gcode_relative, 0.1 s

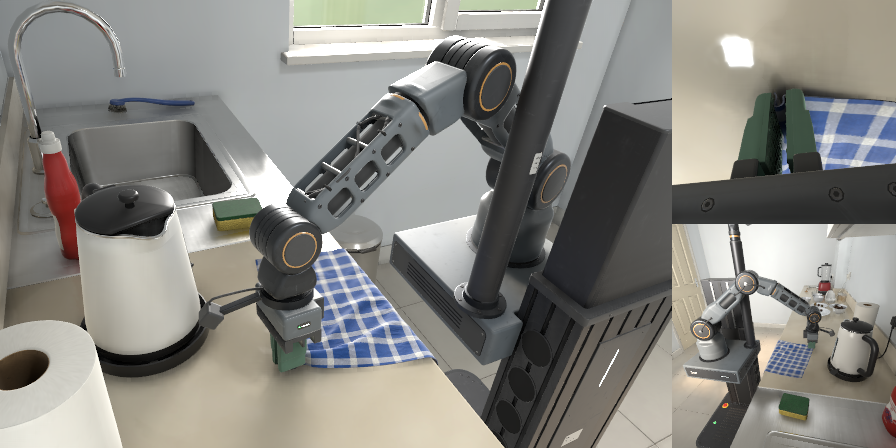R -72 525 22, -11 0 -99, 99 8 -11, 8. Camera -525 713 557, 74 -40 -54, -44 -90 7

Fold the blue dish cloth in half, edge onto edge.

G91 G1 X4.0 Y10.5 Z-0.5 A0.0 B-1.7 C-1.5 S6.2
